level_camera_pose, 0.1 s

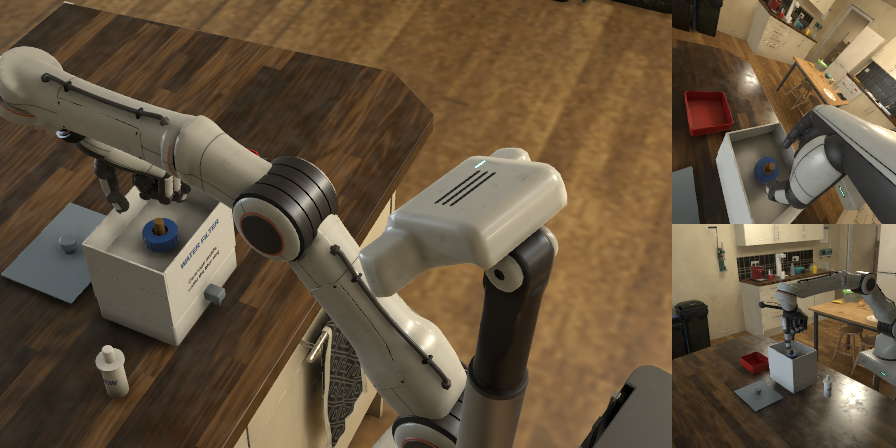R -288 1055 1098, -1 100 1, 97 1 24, 43, tips 21 22 177, 21 111 178, 8 62 105, -14 57 94, -31 56 85. Base. Camera 1279, 0 71 70, 100 0 0
R428764525499600501597501524043t500500500i500500500m500500500r500500500l500500500 B500500500

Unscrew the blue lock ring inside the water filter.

R429765524501600500598500521043l500500499
